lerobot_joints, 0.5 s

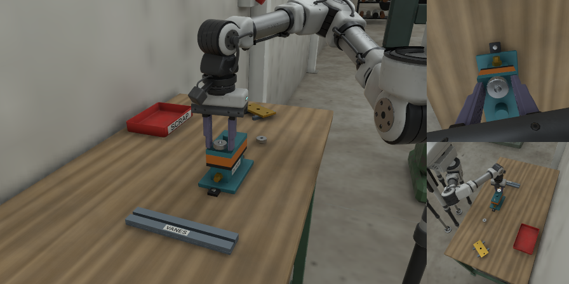R joints 63 110 -79 128 -67 86 151, 597 33 988, 0 0 -100, 100 10 0, 40. Torso joints 610. Base. Camera 347 662 1316, 35 -83 -43, -92 -38 -2
{"j1.pos": 63.2, "j2.pos": 110.4, "j3.pos": -78.6, "j4.pos": 128.2, "j5.pos": -67.2, "j6.pos": 85.9, "j7.pos": 150.6, "grip.pos": 36, "t1.pos": 610.3, "forward.pos": 0.0, "left.pos": 0.0, "turn_left.pos": 0.0}

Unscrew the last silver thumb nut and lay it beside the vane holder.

{"j1.pos": 63.2, "j2.pos": 110.4, "j3.pos": -78.6, "j4.pos": 128.2, "j5.pos": -67.1, "j6.pos": 85.9, "j7.pos": 150.7, "grip.pos": 3, "t1.pos": 610.3, "forward.pos": -0.1, "left.pos": -0.1, "turn_left.pos": 0.0}
